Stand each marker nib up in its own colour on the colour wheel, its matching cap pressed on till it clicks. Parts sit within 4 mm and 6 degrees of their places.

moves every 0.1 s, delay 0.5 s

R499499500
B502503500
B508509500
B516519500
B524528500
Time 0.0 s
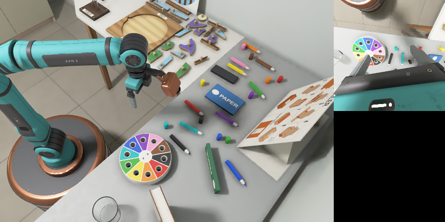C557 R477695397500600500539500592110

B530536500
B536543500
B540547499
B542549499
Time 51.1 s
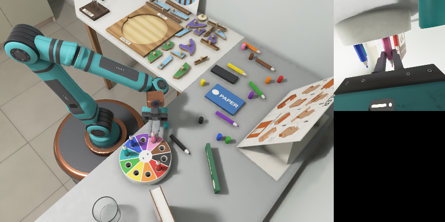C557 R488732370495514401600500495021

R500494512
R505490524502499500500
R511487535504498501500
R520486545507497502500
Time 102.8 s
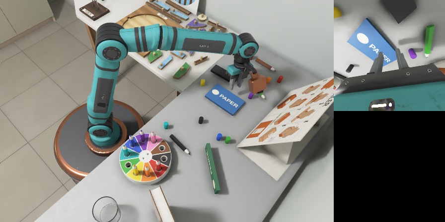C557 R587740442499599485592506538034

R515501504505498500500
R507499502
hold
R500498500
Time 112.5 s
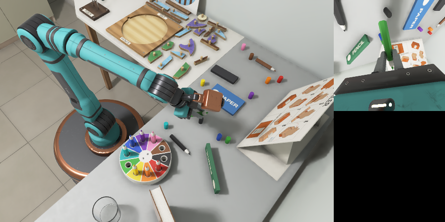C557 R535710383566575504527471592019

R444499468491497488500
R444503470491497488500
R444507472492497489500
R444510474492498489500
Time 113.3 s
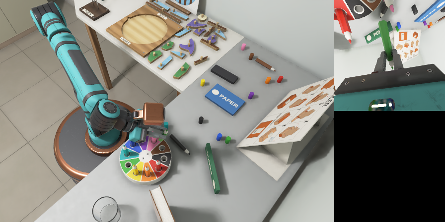C557 R496707358587549497511487598019

R458522483495498494500
R466520486497498495500
R475515490498498497500
R483511493499498498500
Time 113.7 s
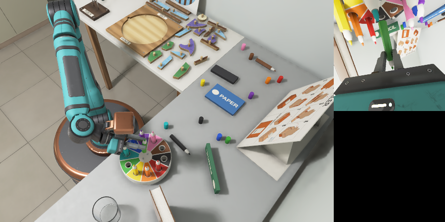C557 R480712351592540495508493599019

R490506496
hold
hold
hold
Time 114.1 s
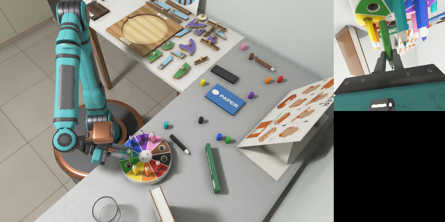C557 R466719345595532494506499600019

hold
hold
hold
R499500501
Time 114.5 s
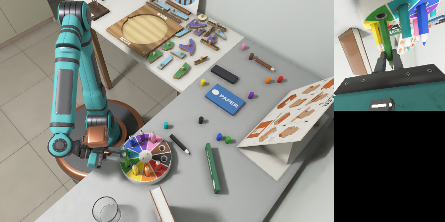C557 R463721343595531496505500600019

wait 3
R499501501
R499504501500501499500
R499507501
R499509501
R499512501
R499514501
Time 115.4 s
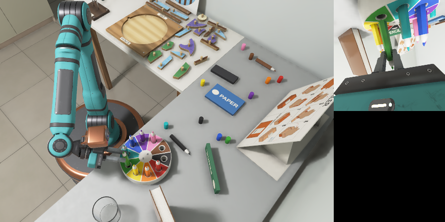C557 R463722344595531496505499600019

R499517500
R499518500
R499518500
R499516501
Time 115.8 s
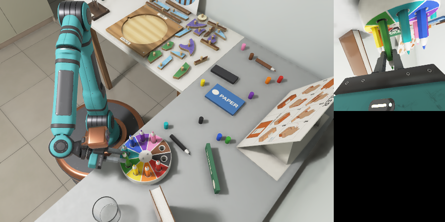C557 R463724344595530495506499600019

R499510501
R499505501
hold
hold
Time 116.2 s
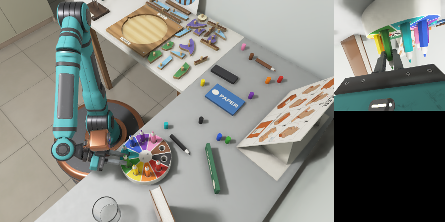C557 R463730344595530495506499600019

R499499500500500500500
hold
hold
hold
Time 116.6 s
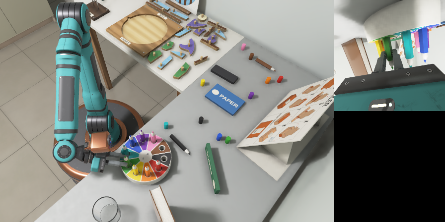C557 R463733344595530495506500600019

R499499501500500500515
hold
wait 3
R495498500
R490497501
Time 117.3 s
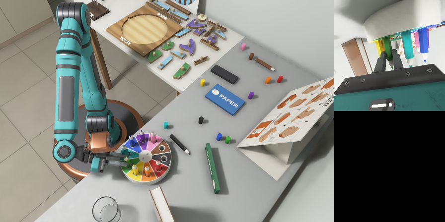C557 R463733344595530495506499600028

R481491500500500502500
R473485499501501503500
R473476497502503506500
R480469497504505509500
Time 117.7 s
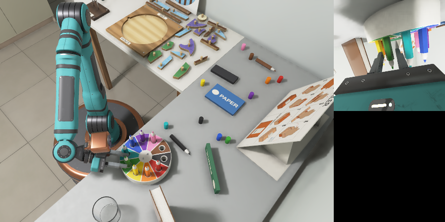C557 R463733344595530495506499600034

R494464499506507513500
R507461500508508517500
R520465503509509519500
R529471505509510520500
